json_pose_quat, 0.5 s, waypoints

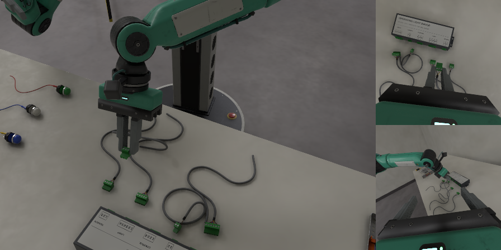R 593 -125 321, 45 84 -31, 85 -51 -15, 110. L 788 127 147, 40 2 -92, -8 -100 -6, 14. Camera 1200 374 695, -66 -20 -72, -29 96 0
{"right": {"position": [0.593, -0.125, 0.321], "rotation": [0.343, -0.725, -0.359, -0.478], "gripper": 0.110}, "left": {"position": [0.788, 0.127, 0.147], "rotation": [0.020, -0.978, 0.045, -0.205], "gripper": 0.014}}

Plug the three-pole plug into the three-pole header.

{"right": {"position": [0.593, -0.124, 0.320], "rotation": [0.342, -0.725, -0.359, -0.478]}, "left": {"position": [0.822, 0.117, 0.045], "rotation": [-0.014, -0.983, 0.076, -0.164], "gripper": 0.000}}
